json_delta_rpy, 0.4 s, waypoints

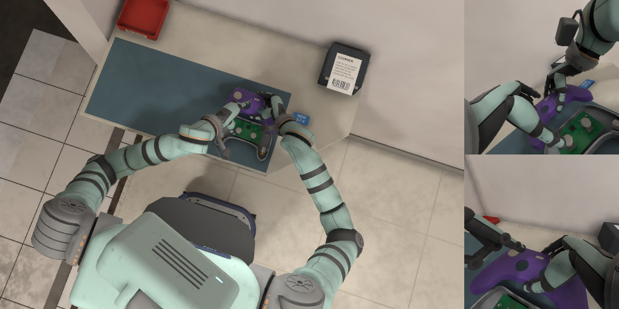R 491 -39 62, -2 70 -71, 100 1 -1, 40, tips 13 5 105, 13 76 107, 5 38 54. L 434 -9 98, 20 -34 -92, -95 16 -26, 57, tips 13 8 104, 13 -87 105, 5 -37 63. Base. Camera 149 -66 1204, 16 4 -99, 31 -95 1

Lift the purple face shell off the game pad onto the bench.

{"right": {"position": {"x": 54.2, "y": -0.3, "z": -34.0}, "rotation": {"roll": -0.7, "pitch": 0.4, "yaw": 0.2}, "grip": 0.31, "thumb": {"thumb_x": 2.5, "thumb_y": 39.7, "thumb_z": -9.2}, "index": {"index_x": 2.3, "index_y": -36.3, "index_z": -4.1}, "middle": {"middle_x": 0.0, "middle_y": 0.0, "middle_z": -0.1}}, "left": {"position": {"x": -17.8, "y": 3.7, "z": -1.1}, "rotation": {"roll": 9.7, "pitch": -5.5, "yaw": -12.8}, "thumb": {"thumb_x": -0.7, "thumb_y": -0.3, "thumb_z": 0.5}, "index": {"index_x": -0.5, "index_y": 0.0, "index_z": 0.1}, "middle": {"middle_x": 0.0, "middle_y": 0.0, "middle_z": 0.6}}, "base": {"forward": 0.1, "left": 0.0, "turn_left": 0.0}}
